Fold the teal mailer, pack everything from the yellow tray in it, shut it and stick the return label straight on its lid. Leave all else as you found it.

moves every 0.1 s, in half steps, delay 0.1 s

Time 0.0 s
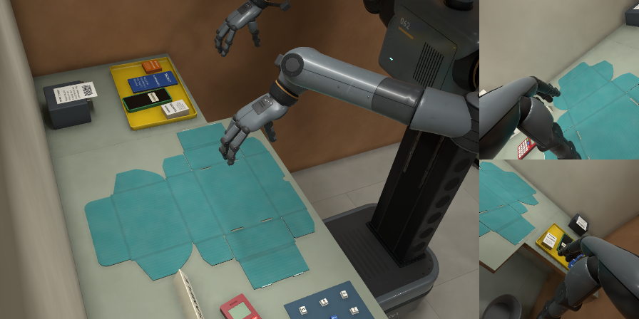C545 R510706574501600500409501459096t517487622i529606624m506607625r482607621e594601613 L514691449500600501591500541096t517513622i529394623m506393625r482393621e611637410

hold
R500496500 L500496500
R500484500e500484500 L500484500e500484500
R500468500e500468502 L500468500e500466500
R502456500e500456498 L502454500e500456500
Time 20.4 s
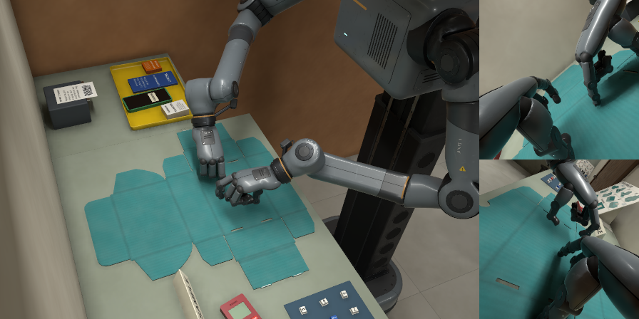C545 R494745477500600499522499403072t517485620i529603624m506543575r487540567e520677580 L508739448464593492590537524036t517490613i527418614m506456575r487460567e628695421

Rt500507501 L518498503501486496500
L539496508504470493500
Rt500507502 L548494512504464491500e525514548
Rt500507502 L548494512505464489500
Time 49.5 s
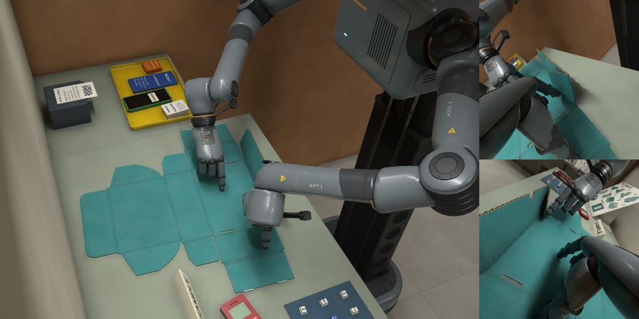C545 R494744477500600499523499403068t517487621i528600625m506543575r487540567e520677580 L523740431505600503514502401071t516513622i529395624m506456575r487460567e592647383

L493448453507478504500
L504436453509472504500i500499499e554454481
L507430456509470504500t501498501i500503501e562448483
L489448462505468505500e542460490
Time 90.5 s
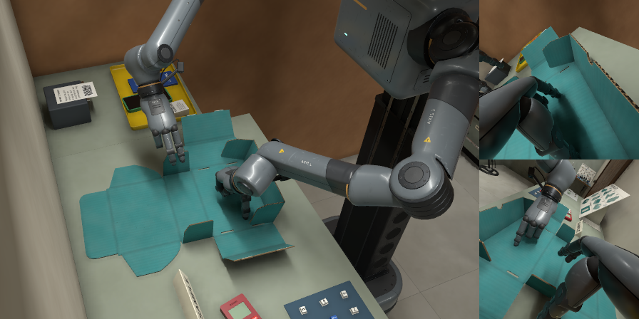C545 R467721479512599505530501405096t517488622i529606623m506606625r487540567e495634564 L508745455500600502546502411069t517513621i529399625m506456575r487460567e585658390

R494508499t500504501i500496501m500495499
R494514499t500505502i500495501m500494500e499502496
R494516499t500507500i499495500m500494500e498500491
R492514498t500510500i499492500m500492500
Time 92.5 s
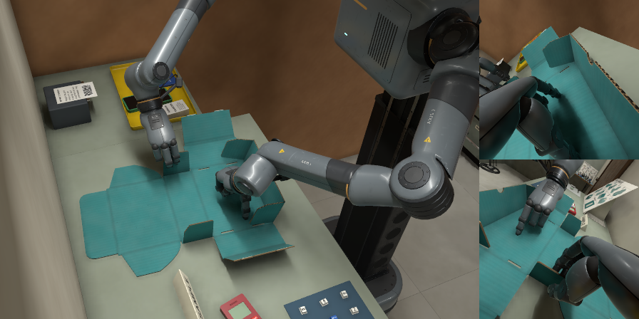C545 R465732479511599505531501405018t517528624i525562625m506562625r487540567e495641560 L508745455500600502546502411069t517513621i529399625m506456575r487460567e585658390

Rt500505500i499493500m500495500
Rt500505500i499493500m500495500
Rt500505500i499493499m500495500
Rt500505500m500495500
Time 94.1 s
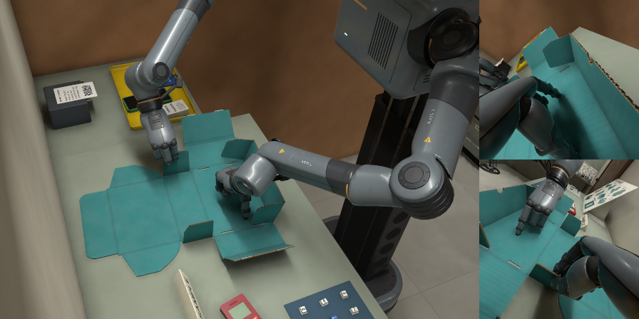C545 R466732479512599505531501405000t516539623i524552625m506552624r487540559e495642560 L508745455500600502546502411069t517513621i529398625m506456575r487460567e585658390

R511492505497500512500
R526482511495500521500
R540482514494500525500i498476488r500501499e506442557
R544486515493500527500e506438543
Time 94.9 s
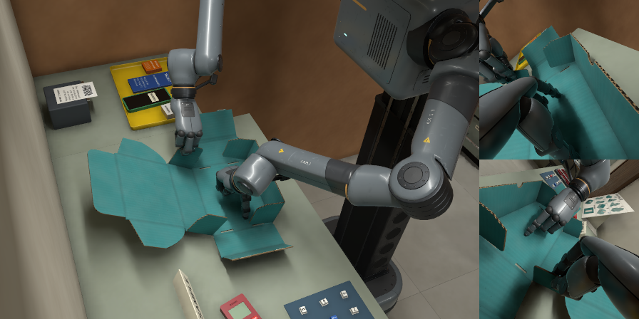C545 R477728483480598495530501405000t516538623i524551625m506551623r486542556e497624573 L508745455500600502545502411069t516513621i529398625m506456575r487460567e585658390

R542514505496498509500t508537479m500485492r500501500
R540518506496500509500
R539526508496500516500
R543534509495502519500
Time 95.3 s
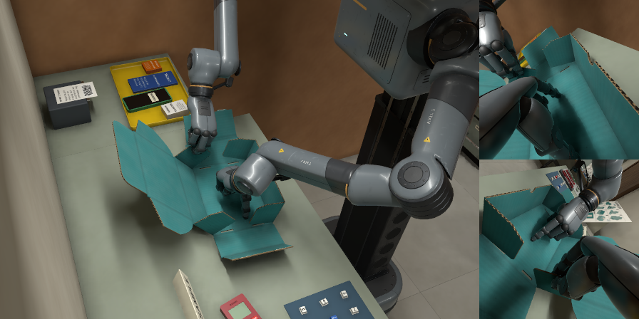C545 R484728484469595491531501405000t515538623i524551625m506551622r486543556e501633583 L508745455500600502545502411069t516513621i529398625m506456575r487460567e585658390

R543542509493504519500 Lt502495501
R533544506494506515500
R520540503498506508500
R508534500500504502500
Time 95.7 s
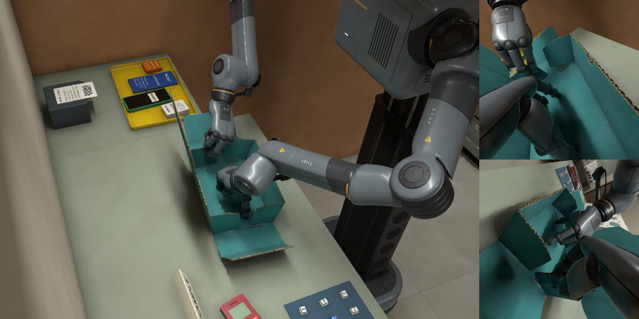C545 R492733485455588487529501404000t516539623i524552625m506551622r486543556e512651594 L508745455500600501545501411069t516513621i529398625m506456575r487460567e585658390

R498530500
R494528500t509537479i498475487m500487494
Lt503495501
hold
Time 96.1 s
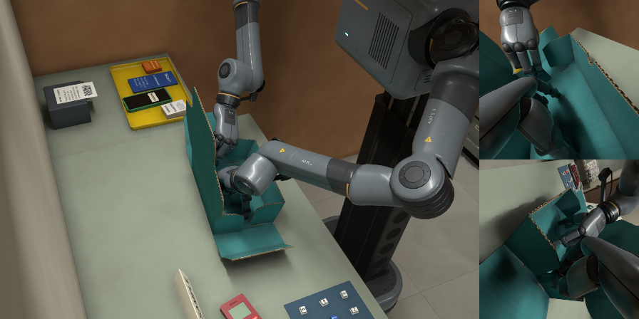C545 R494735485453587487528500404000t516539623i524552625m506551622r486543556e515656595 L508745455500600501545501411069t516512621i529398625m506456575r487460567e585659390

hold
Rt506537479i498477488m500484491
hold
R491522502
L502518492
R491522502 L501476494t504495501
L501428496
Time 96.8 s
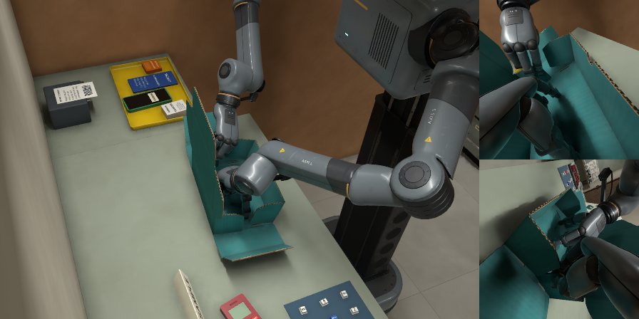C545 R494735485453587487528500404000t516539623i524552625m506551622r486543556e515656595 L508745455500600501545501411068t517511621i529398625m506456575r487460567e585658390

L497394497t500502501i500498500
L500396494502500500500t498504500i501488497
L503414480510504501500t497504500i501487497
L512440462521506499500t498502499
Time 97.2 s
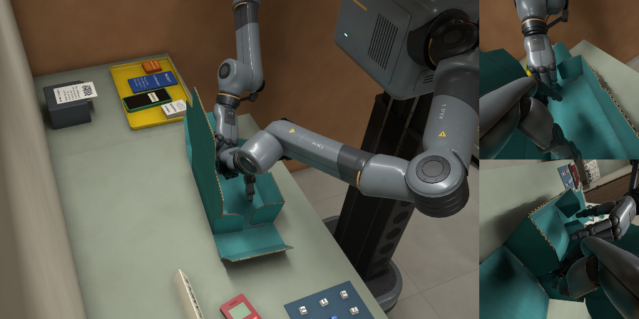C545 R494735485454588487528500404000t516539622i524553625m506551622r486543556e515656595 L509725454500600501546501411064t519511623i528404626m506456575r487460567e588649385

L522476446531508500500
L527508437537508501500i500499500
L525524434538510504500
L525528434538510504500
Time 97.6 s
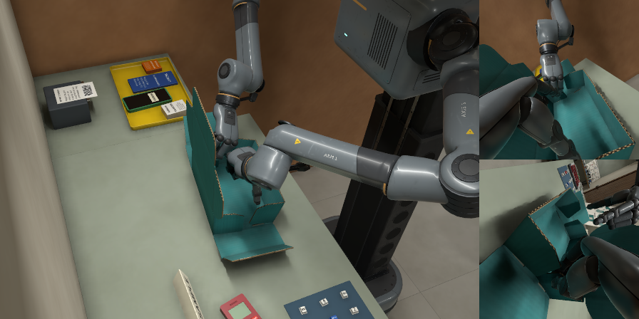C545 R494735485454588487528500404000t516539622i524553625m506551622r486543556e515656595 L514718444499598521541519411071t517513622i529395624m506456575r487460567e599646381

L525526434538510504500e527538509
L523524442534508503500
L510514468520504501500
L501508490
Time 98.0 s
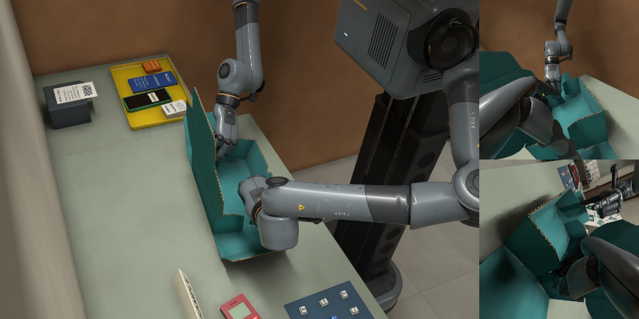C545 R494735485454588487528500404000t516539622i524553625m506551622r486543556e515656595 L521722432498589546534544417070t517513622i529396624m506456575r487460567e606654382

L496504499
hold
hold
hold
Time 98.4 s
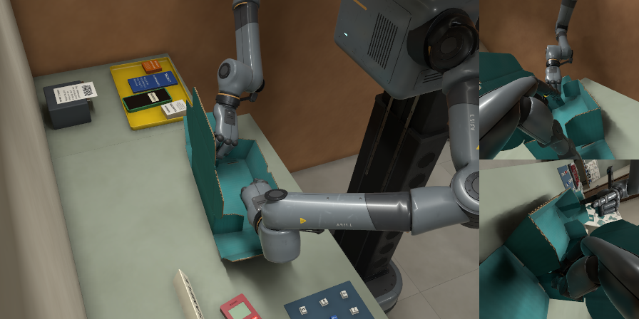C545 R494735485454588487528500404000t516539622i524553625m506551622r486543556e515656595 L521723431498587548533546418070t517513622i529396624m506456575r487460567e606655383

L493504496
L490506498
hold
hold
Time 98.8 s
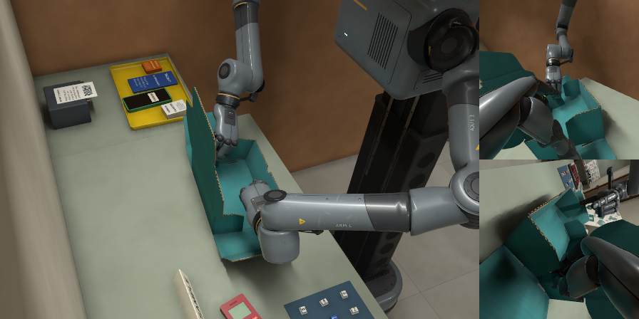C545 R494735484454588487528500404000t516539622i524553625m506551622r486543556e515656595 L521723431498587548533546418070t517513622i529396624m506456575r487460567e606655383

Lt500501500
Lt507498501i500495498m500500502
Lt537474501i501489495m500499517r500501508
Lt559443488i503473485m500466546r500489536
Lt553416468i504465475m500414540r496445552
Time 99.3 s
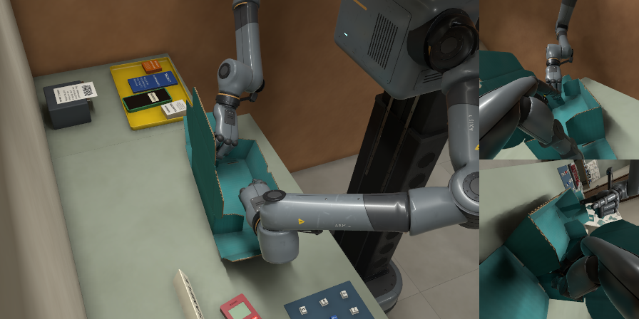C545 R494735484454588487528500404000t516539622i524553625m506551622r486543556e515656595 L521723431498587548533546418067t527509623i529394623m506457579r487460568e605655383

Lt515410453i503470476m500395509r492402527
Lt487435462i502482483m500421482r492410500
Li501493492m500466478r495447481
Lt488489495
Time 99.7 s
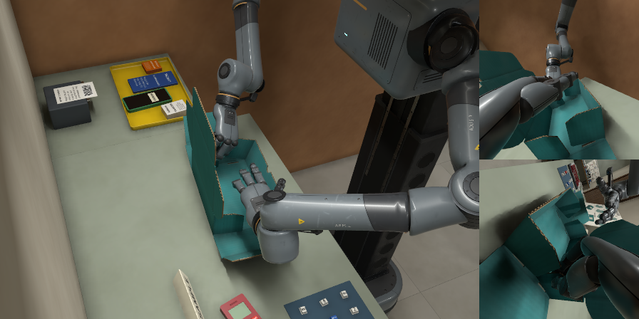C545 R494735485454588487528500404000t516539622i524553625m506551622r486543556e515656595 L521723431498587548533546418036t576411580i533361601m506356611r480375613e605655383

Lt496496498m500497497r499493493
L502526500501502496500t495496499i500499499r499495494
L510562502502504492500t494497499m500499499
L514578503502504490500
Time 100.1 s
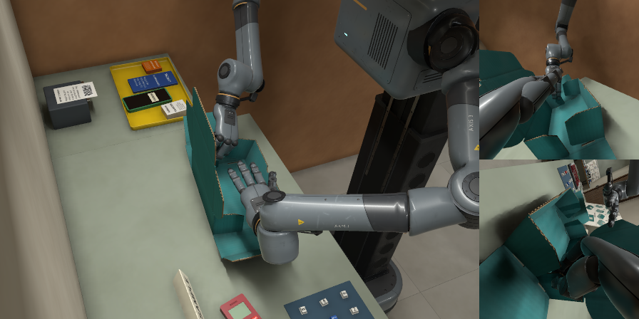C545 R494735485454588487528500404000t516539622i524553625m506551622r486543556e515656595 L521725431499587549533546418029t563399574i533360600m506347602r478357599e605657383

L510570502502502492500i500498497e483528516
L504556501i500499498
L498544501
L490534499i500499499
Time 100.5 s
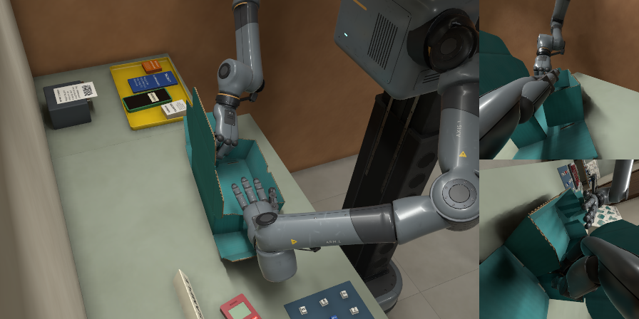C545 R494735484454588487528500404000t516539622i524553625m506551622r486543556e515656595 L524740432505586550534546418027t558397574i533360600m506347601r478356597e601664387

L483526496i500499499
L477520494t499499500
L479522493i500498497
L481524493i500499498
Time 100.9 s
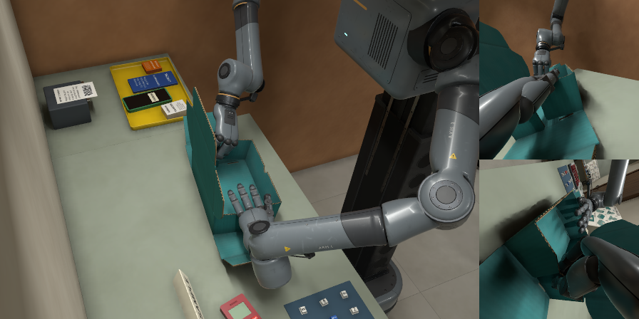C545 R494735485454588487528500404000t516539622i524553625m506551622r486543556e515656595 L522744431505586550534546418027t557397574i533359599m506347601r478356597e597667390

L481526493t501501500i500498497
L485522494t502501500i500499499
L491520494i500499499r500502502
Li500499499r500502503
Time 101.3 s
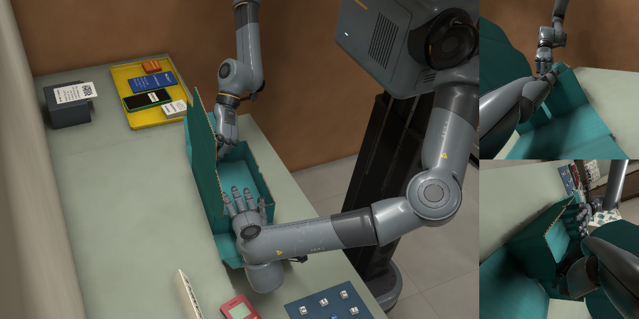C545 R494735485453587487528500404000t515539622i524553625m506551623r486543556e515656594 L518746431503586551533547418026t557396574i533360600m506347601r478354595e594669393

L495520495499500496500i500498497r500502503
Li500499498r500502503
L497520495t500500501i500498497
R491520502t507535480i498478489m500485491 Li500499499
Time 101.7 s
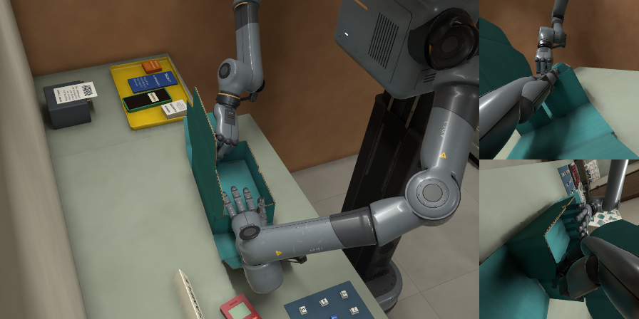C545 R494735485453587486528500404000t515539622i524553625m506551623r486543556e515656594 L518746431503586551532547418027t558397573i533360600m506347601r478354595e593669393

R491516502t503518493i499489496m500492496 Li500499499
R489508501t500499500i500501500m500499500 Lt500501501i500499499
R490506499m500501500 Li500499498r500503503
R490506498t500499500i500502500m500501500 Lt499500501i500498497
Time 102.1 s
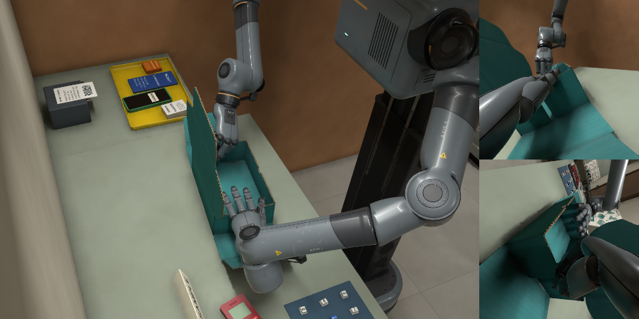C545 R494735485454588487528500404000t516538623i524553626m506552623r486543556e515656595 L518746430503586551532547418027t559397574i533360600m506347601r478354595e593669393

Rt500499500i500502500m500502500 Li500499499r500504504
Rt500498500i500503500m500503500 Li500499499
Rt500491500i501513500m500511501r500498504 Lr500503504
Rt501485500i502517500m500517501r500499505 Li500498497r500503504
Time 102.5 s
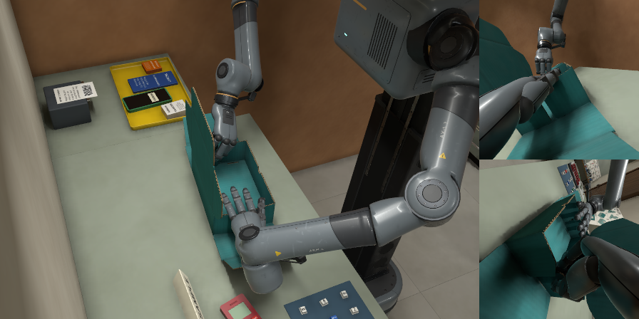C545 R493735485455588488527501404003t516536623i524555625m506554623r486543556e514655594 L518746430503586551532547418028t560398574i533360600m506347601r478356597e594669393

Rt501489500i501512499m500513501r500499505 Li500499498
Rr500499506 Li500498497r500503503
Lt498499500i500499499
Rt500501501r500499504 Lt497499500i500499499r500502502
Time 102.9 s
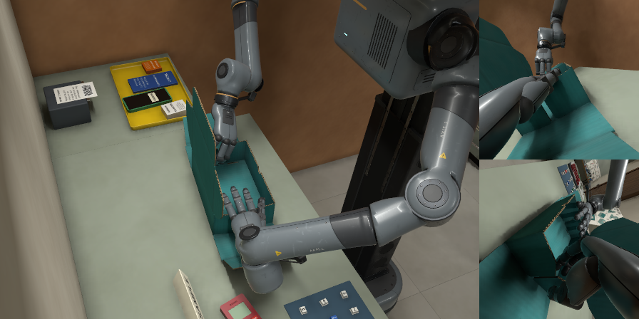C545 R493736485455588488527501404030t516523623i526570625m506569624r487542562e514655594 L518746430503586551532547418027t560398574i533360601m506347601r478357598e594669393

R497486497t500498500i500502500m500503500 Li500499499
R497460497t500499500i500501500m500501500 Lt496499500i500498497
R496444499t500496500i500504500m500505500r500500501 Li500499498
R496440499500500498500t500499500i500501500m500501500 Li500498497r500501502
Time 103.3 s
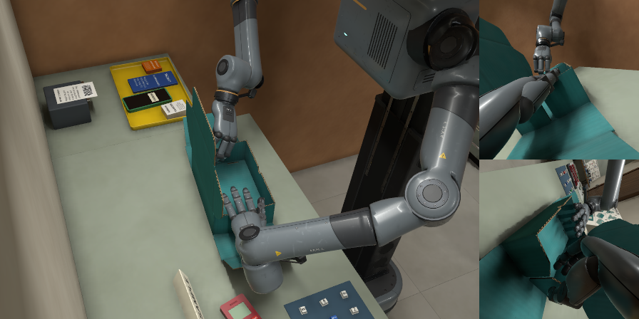C545 R493731485455588488527501404032t516522623i526571625m506571624r487541566e514652595 L518746430503586551532547418027t559397574i533359599m506347601r478357598e594669393

R496448509503500488500t500494500i501506500m500506500 Lt497499501i500499499r500501501
R495460528504498476500t500498500i500503500m500503500 Lt498500501i500499499
R494474540502498469500t500494500i501506500m500506500 Lt497499501i500499499r500502502
R495486544502498468500t500492500i501507500m500507500 Lt497499501i500498497
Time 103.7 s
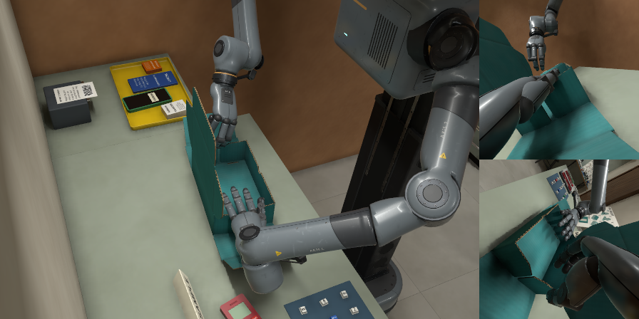C545 R493720488462592489528500404041t516518623i526576625m506576624r487541567e511638597 L518746430503586551532547418027t558397574i533360600m506347601r478356597e594669393

R494494540504498468500t501495500i500504500m500504500 Li500498497r500502502
R491498535504500474500t500492500i501507500m500507500e488424476 Lt498499501i500499498r500502502
R490500531504500478500t500493500i501507500m500506500e494446484 Lt498500500i500499499r500502503
R490500531505500481500t500499500i500501500m500500501e502476499 Lt499500500i500499499r500501502
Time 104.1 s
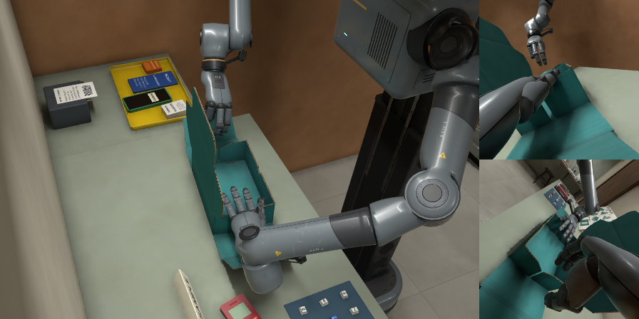C545 R494717498483598490529495404053t517512623i527581625m506582624r487541567e510620596 L518746430503586551532547418027t559397574i533360600m506347601r478356597e594669393

R492500549507498479500t500497500i500503500m500503500 Lt495498501i500498497r500502503
R489504576512498476500t500499500i500501500m500501500 Lt493497501i500501500
R486508587515498483500t500493500i501507500m500508500 Lt495498501i500498497
R483514591516500494500t500498500i500501500m500501500 Lt496499500
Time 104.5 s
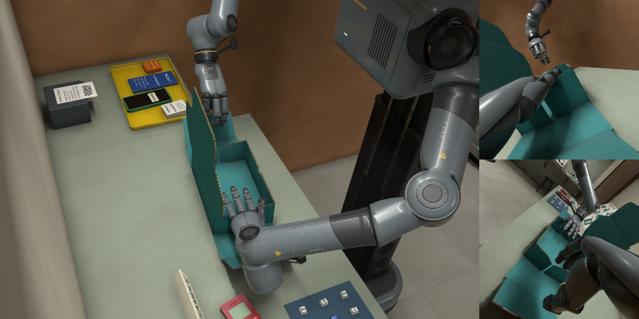C545 R493717510497600494528495404062t517508623i527586625m506586625r487541567e513617599 L518746430503586551532547418027t560398574i533361601m506347601r478355597e594669393

R481518590518500503500t500495500i500505500m500505500 Lt496499500
R479520590519500505500t500499500i500501500m500501500 Lt498499500
R479520590521500505500t500493500i501507500m500507500 Lt496499500
R480518588520500503500t500489500i501511500m500511500
